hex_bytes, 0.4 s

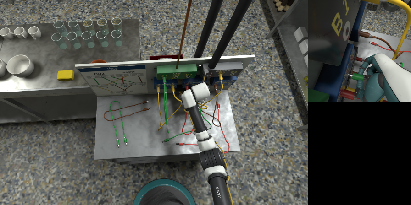R 221 990 449, -43 79 43, 87 50 -4, 2, tips 15 35 105, 20 59 109, 6 45 62, -10 43 55, -22 43 50. Base. Camera 2003, -1 93 36, 100 1 0

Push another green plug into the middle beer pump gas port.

8A27CF8367C47F788DFFF8168687A681979A79A8008008118017FF80F8057F480C800800800
